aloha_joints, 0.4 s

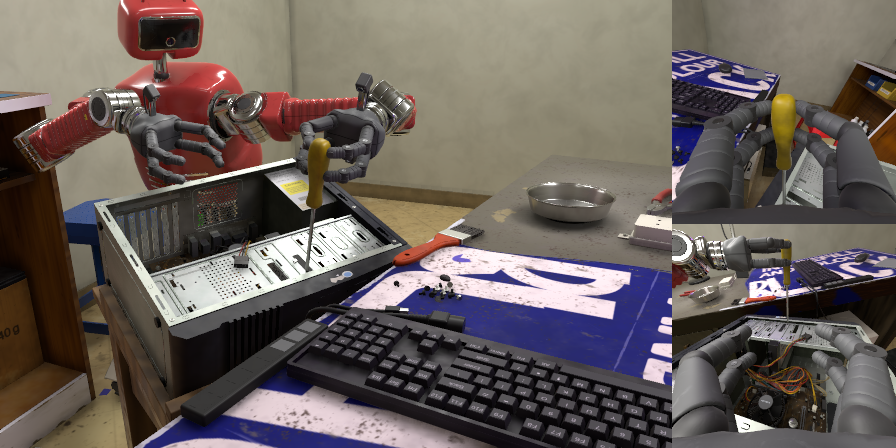R joints 107 -18 -66 67 67 -39 103, 584 411 867, 22 93 -31, 96 -27 -13, 70, tips 18 -43 146, 18 43 147, -18 43 147, -18 -43 147. L joints 71 95 -36 80 -48 26 -118, 672 684 909, 98 -6 -16, -3 -98 20, 19, tips 20 17 145, 18 -18 145, -18 -16 146, -18 17 146. Torso joints 101. Camera 1417 1043 1104, -86 -39 -33, -41 91 -2
[1.236, 1.657, -0.635, 1.398, -0.844, 0.454, -2.057, 0.15, 0.020, 0.017, 0.145, 0.018, -0.018, 0.145, -0.018, -0.016, 0.146, -0.018, 0.017, 0.146, 1.874, -0.313, -1.155, 1.172, 1.175, -0.683, 1.801, 0.56, 0.018, -0.043, 0.146, 0.018, 0.043, 0.147, -0.018, 0.043, 0.147, -0.018, -0.043, 0.147, 0.101]

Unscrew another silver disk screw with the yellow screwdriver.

[0.981, 1.746, -0.469, 1.525, -1.308, 0.312, -1.508, 0.04, 0.018, -0.009, 0.132, 0.017, 0.019, 0.124, -0.019, 0.021, 0.124, -0.019, -0.020, 0.125, 1.874, -0.314, -1.155, 1.169, 1.176, -0.683, 1.799, 0.56, 0.018, -0.044, 0.147, 0.018, 0.043, 0.147, -0.018, 0.043, 0.147, -0.018, -0.043, 0.147, 0.100]
